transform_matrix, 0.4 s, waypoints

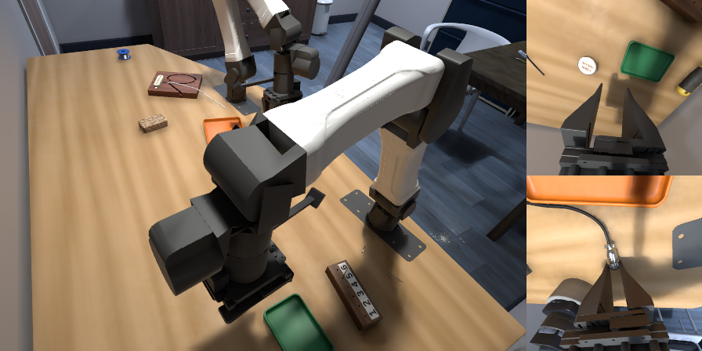R 65 -117 19, 2 15 -99, -15 -98 -15, 17. L 397 297 110, 0 -1 -100, 2 100 -1, 38. Camera 558 449 542, -47 -53 -70, -80 59 8
right matrix: 0.989 -0.150 0.022 0.065 -0.151 -0.977 0.151 -0.117 -0.001 -0.153 -0.988 0.019; gripper: 0.017
left matrix: -1.000 0.016 0.001 0.397 0.016 1.000 -0.008 0.297 -0.001 -0.008 -1.000 0.110; gripper: 0.038

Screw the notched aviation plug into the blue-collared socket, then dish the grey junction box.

right matrix: 0.897 -0.442 -0.012 0.074 -0.431 -0.879 0.206 -0.117 -0.101 -0.179 -0.979 0.069; gripper: 0.007
